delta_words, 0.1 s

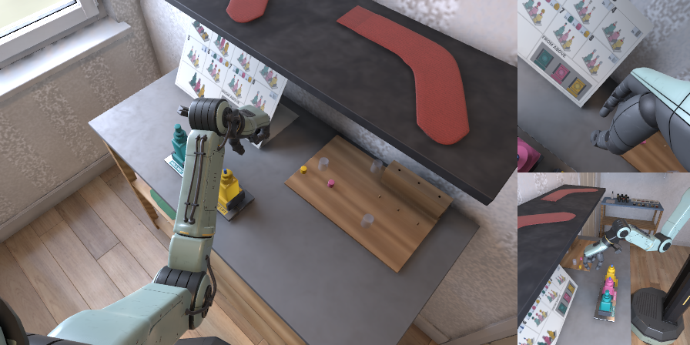R -42 748 588, 0 100 1, 60 -1 80, 15, tips 19 32 149, 20 80 150, 8 52 90, -14 48 79. Base. Camera 888, -1 83 55, 100 1 0

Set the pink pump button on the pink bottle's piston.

R right 50 down 18 near 11 ccw 1 open 1t500500500i500500500m500500500r500501499
